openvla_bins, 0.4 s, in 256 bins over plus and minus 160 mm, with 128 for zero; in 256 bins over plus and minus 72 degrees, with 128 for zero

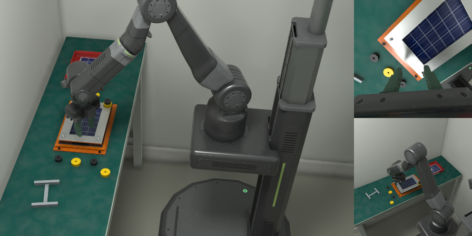R -309 35 1855, -4 74 68, 65 -50 58, 46. Base. Camera 1376, 4 -74 -68

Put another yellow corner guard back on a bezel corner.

110 181 102 131 71 75 107 128 128 128
